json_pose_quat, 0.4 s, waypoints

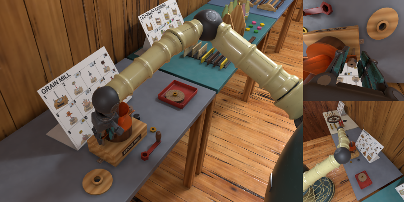R 803 -8 146, 24 -19 -95, 62 78 0, 35. Base. Camera 398 615 903, 25 -73 -63, -95 -33 0
{"arm": {"position": [0.803, -0.008, 0.146], "rotation": [0.148, 0.325, 0.933, -0.053], "gripper": 0.035}, "base": [0.000, 0.000, 0.000]}

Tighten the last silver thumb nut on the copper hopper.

{"arm": {"rotation": [0.147, 0.325, 0.933, -0.052], "gripper": 0.000}, "base": [0.000, 0.000, -0.001]}
